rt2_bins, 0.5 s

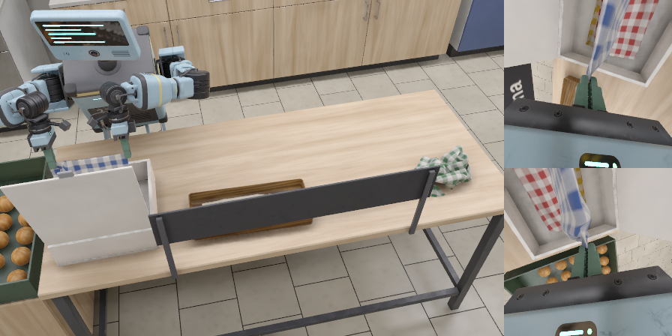R 560 -193 304, 31 1 -95, 95 -1 31, 3. L 563 49 302, 31 0 -95, -95 1 -31, 3. Base. Camera 1774 267 1386, -69 11 -71, 20 98 -3

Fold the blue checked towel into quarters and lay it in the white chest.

0 128 128 128 128 128 128 255 128 128 128 128 128 128 242 130 122 128
